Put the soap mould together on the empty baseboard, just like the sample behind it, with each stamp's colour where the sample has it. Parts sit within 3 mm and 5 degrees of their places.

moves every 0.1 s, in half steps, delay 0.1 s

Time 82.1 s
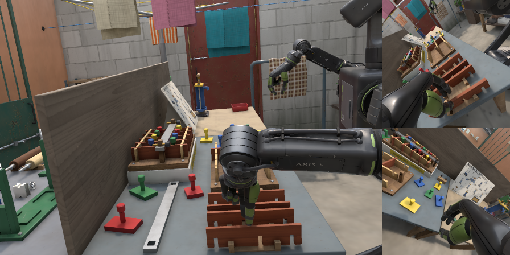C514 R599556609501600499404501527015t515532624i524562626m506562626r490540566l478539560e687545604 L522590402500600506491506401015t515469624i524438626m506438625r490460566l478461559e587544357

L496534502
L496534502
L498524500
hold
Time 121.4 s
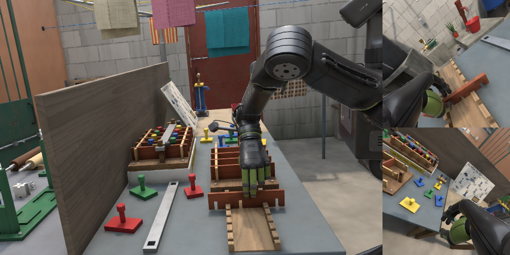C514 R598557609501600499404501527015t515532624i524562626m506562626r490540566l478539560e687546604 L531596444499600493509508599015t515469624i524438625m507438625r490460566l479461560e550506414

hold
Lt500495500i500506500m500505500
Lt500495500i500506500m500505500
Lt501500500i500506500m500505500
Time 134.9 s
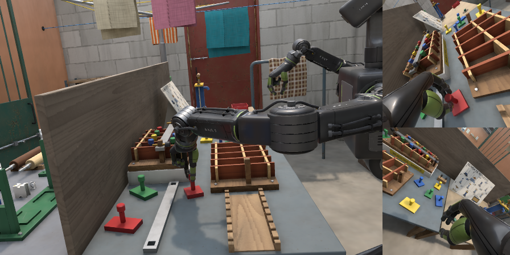C514 R598557609501600499404501527015t515532624i524562626m506562626r490540566l478539560e688545604 L492592475500600501520501402015t515470624i524440626m506441625r490460564l479461558e545542396

L500486498i499507498m500504498r500500497l501499497
L500466500r500500497
L502438502500498500500r500500497l500500498e500468504
L510416506500494500500r500500497l500500498e504456500
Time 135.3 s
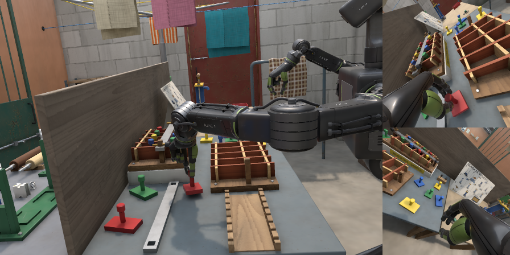C514 R598557609501600499404501527015t515532624i524562626m506562626r490540566l478539560e687545604 L492586475500600501521501402014t515470624i525440626m506441625r490460560l479460555e545539396

L525406519500484500500e508450496
L543412536502472500500e512444494
L562434550502460498500t501488497m500505498r500499498l500499498
L576464561502450498500
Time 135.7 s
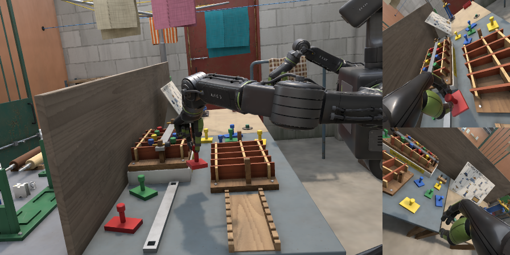C514 R598557609501600499404501527015t515532624i524562626m506562626r490540566l478539560e687545604 L501568483500600501539501408014t515470624i525440626m506441625r491460558l479460553e548527395

L584488567504446500500
L584496569504446500500i498507497r499499499l500499499
L582498569504446498500
L584498569506444498500e497440578
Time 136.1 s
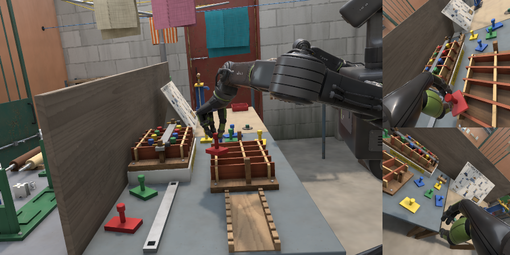C514 R598556609501600499404501527015t515532624i524562626m506562626r490540566l478539560e687545604 L519567498499600503572503431014t515470624i524440626m507441625r490459556l478459551e548516403

L587498571506442500500r500498499l500499500e498438602
L589498573504442500500e503440624
L585500571504444500500e511448636
L580506565504446500500e519462635
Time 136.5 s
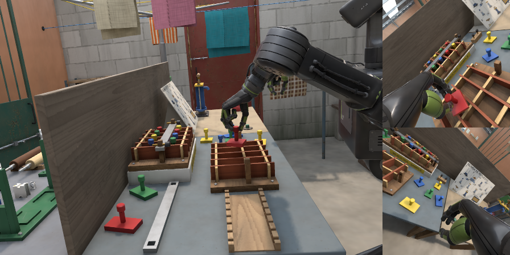C514 R598557610501600499404501527015t515532624i524562626m506562626r490540566l478539560e687545604 L538567514497600506594505466014t515470624i524440625m507441625r490457556l478458551e549503428

L568512555504454500500e524478621
L545522536502470500500e519494587
L523522517502484500500
L508512504
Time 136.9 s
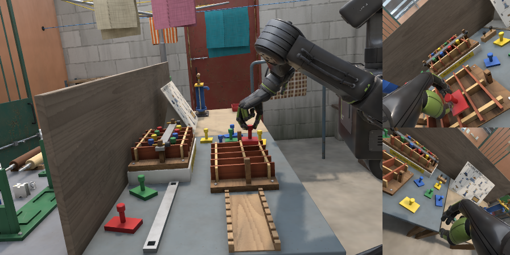C514 R599557610501600499404501527015t515532624i524562626m506562626r490540566l478539560e687545604 L549571523495600506599506490014t515470624i524440625m507441625r490457556l478458551e553500447

L502502498500498498500
hold
hold
L500510500502502502500
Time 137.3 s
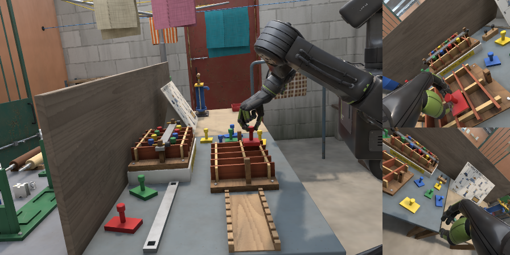C514 R598556609501600499404501527015t515532624i524562626m506562626r490540566l478539560e687545604 L549572523495600506600505491014t515470624i524440625m507441625r490457556l478458551e553501448

L502520500504502502500
L502520498504500502500
L500514496
L502506494
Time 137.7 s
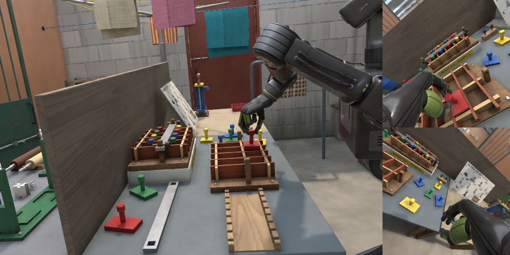C514 R598557609501600499404501527015t515532624i524562626m506562626r490540566l478539560e687545604 L549576523494599508599507491014t515470624i524440625m507441625r490457556l478458551e552502449

L504502492
L502502494
L498506500498500498500
L496514506492500494500
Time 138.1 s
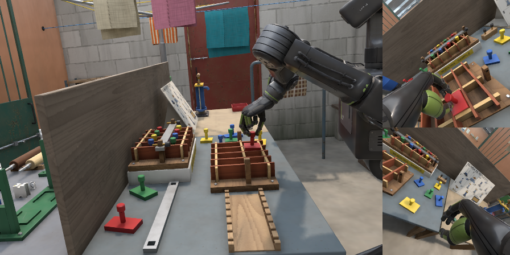C514 R598556609501600499404501527015t515532624i524562626m506562626r490540566l478539560e687545604 L550577522495600507599506491014t515470624i524440625m507441625r490457556l478458551e552503449

L494522508488500492500
L494530504492500494500
L496536500
L500534498e497512514
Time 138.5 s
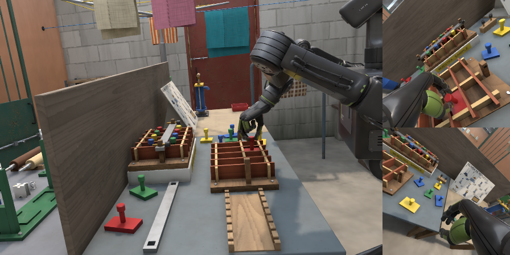C514 R598557610501600499404501527015t515532624i524562626m506562626r490540566l478539560e687545604 L549584523499600502600501491014t515470624i524440625m507441625r490457556l478458551e550507452

L500526498
L500516498
L500510498
hold
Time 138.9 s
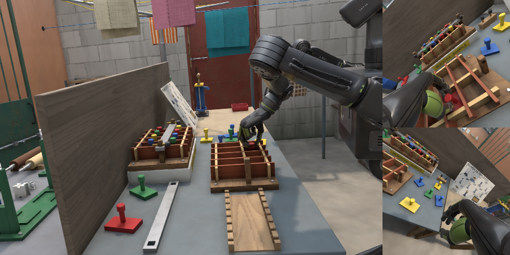C514 R598557609501600499404501527015t515532624i524562626m506562626r490540566l478539560e687545604 L549588523499600502600502491014t515470624i524440625m507441625r490457556l478458551e550509454

hold
L500500498t502491498i499505499m499504499
Lt501497500i500502500m500501500
Lt500501500i500499500m500499500
Lt500503500i500497500m501497500
Lt500505500i500495500m500495500
Lt500510500i500488500m500488500r500502504l501502503
Lt500505500i499491500m500490500l500501503
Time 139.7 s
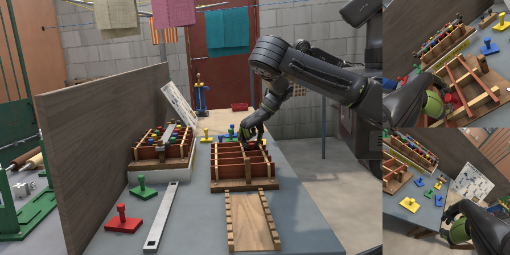C514 R598557609501600499404501527015t515532624i524562626m506562626r490540566l478539560e687545604 L549588523499600502600502491023t515474625i524436626m507437625r490457556l478458551e550509454

Lm500494500r500502507l500501504
Lr500500504l500501502
Lr500500502l501503504
Lr500500502l501502503
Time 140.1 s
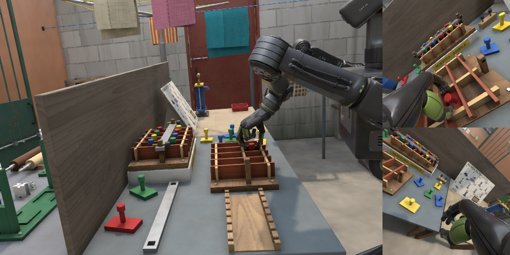C514 R598557609501600499404501527015t515532624i524562626m506562626r490540566l478539560e687545604 L549588523499600502600502491035t515478624i523428626m507429625r490459562l478461556e550509454

hold
Lr500500502l500500502
Lr500500502
L500494498
L500476498r500501501l500499501
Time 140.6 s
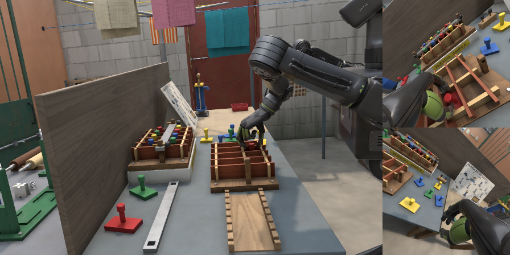C514 R598557609501600499404501527015t515532624i524562626m506562626r490540566l478539560e687545604 L549588523499600502600502491035t515478624i523428626m507429625r490459565l479462559e550508454

L498452498
L488424494
L474404487500502500500
L449408476500504500500i500501500e506468444
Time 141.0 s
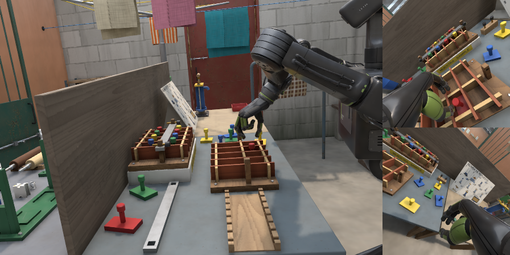C514 R598557609501600499404501527015t515532624i524562626m506562626r490540566l478539560e687545604 L546573522498600502600502490035t515478624i523428626m507429625r490460566l478461560e552502447

L423426465498506500500e500482436
L404454456498506498500e490502434
L392478454500506498500e482518437
L388492452500506500500e482526445
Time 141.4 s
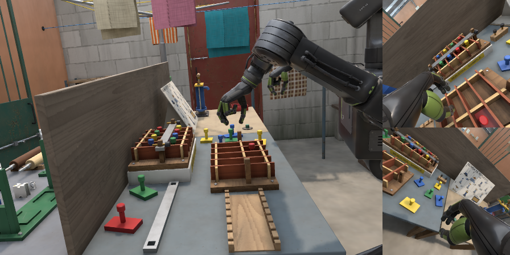C514 R598556609501600499404501527015t515532624i524562626m506562626r490540566l478539560e687545604 L524562513500600502599501485034t515478624i523429626m507429625r490460566l478461560e550502433

L388498450500506502500e484530451
L388500450500506502500e483532461
L388498452500506500500e485530467
L390500452500506500500e487530478
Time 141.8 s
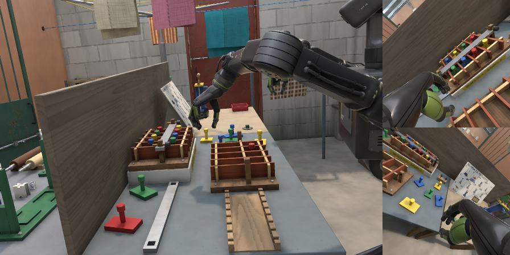C514 R598556609501600499404501527015t515532624i524562626m506562626r490540566l478539560e687545604 L502561504500600501598500481034t515478624i523429626m507429625r490460566l478461560e546509424

L390500450500508502500e487532486
L388498450500508502500e486532495
L390498452500506500500
L392502452500506502500
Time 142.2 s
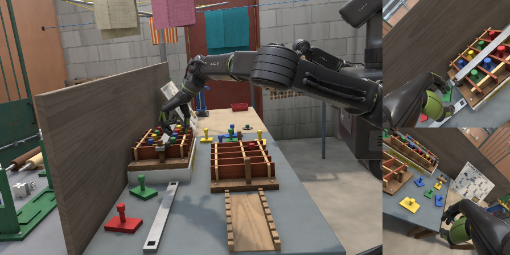C514 R598557609501600499404501527015t515532624i524562626m506562626r490540566l478539560e687545604 L477562493500600501597500476034t515478624i523429626m507429625r490460566l478461560e543516422

L396512454500506502500
L405532461500506502500
L419554467500506502500
L443574476
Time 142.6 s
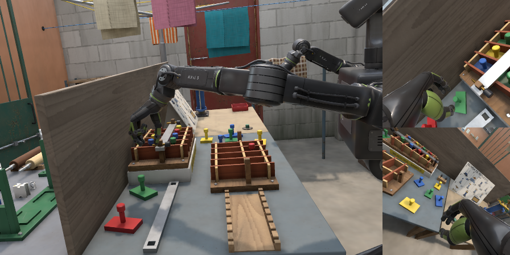C514 R598557609501600499404501527015t515532624i524562626m506562626r490540566l478539560e687545604 L456569484500600500596500472034t515478624i523429626m507429625r490460566l478461560e539527430

L466582487
L486570495e494534508
L496550498e496520502
L502524500
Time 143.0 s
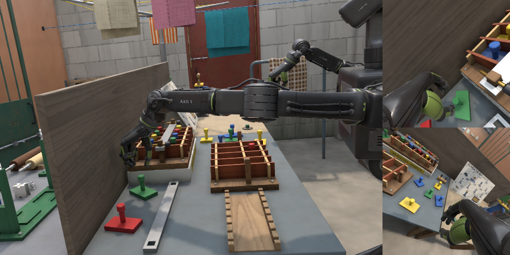C514 R598557609501600499404501527015t515532624i524562626m506562626r490540566l478539560e687545604 L451584482500600500596501471034t515478624i523429626m507429625r490460566l478461560e538535432

L502506500500500500500
hold
hold
L500516496
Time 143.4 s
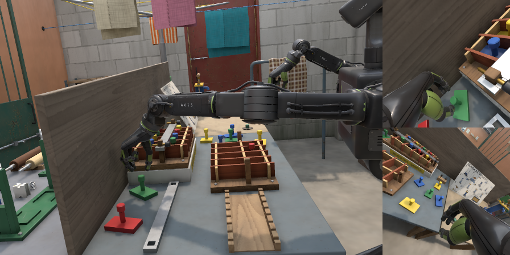C514 R598557609501600499404501527015t515532624i524562626m506562626r490540566l478539560e687545604 L451585483500600500596501471034t515478624i523429626m507429625r490460566l478461560e538536433

L500532494
L500536494
L500526498502500500500
L502516498
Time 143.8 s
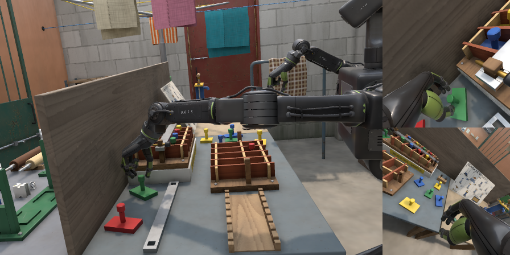C514 R598557609501600499404501527015t515532624i524562626m506562626r490540566l478539560e687545604 L451592482500600501596500471034t515478624i523429626m507429625r490460566l478461560e538539432

hold
hold
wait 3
L500496498
hold
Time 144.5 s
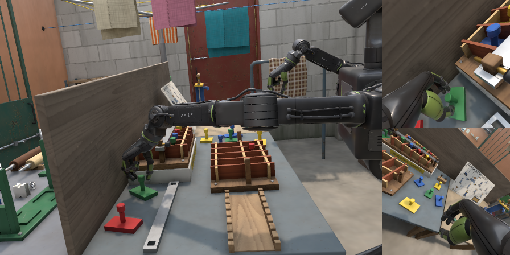C514 R598557609501600499404501527015t515532624i524562626m506562626r490540566l478539560e687545604 L451593482500600501596500472034t515478624i523429626m507429625r490460566l478461560e538540432

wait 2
Lt500495500i500507500m500505500
hold
Lt500495500i500507500m500505500
Lt500495500i500507500m500505500
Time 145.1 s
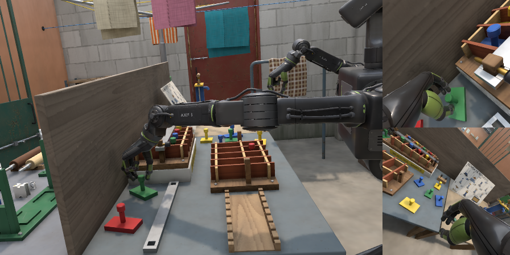C514 R598557609501600499404501527015t515532624i524562626m506562626r490540566l478539560e687545604 L451593482500600501596500471025t515474624i523435626m507433625r490460566l478461560e538540432

Lt500495500i500507500m500505500
Lt500495500i500507499m500505500
Lt500501500i500502499m500505500
Lm500505500
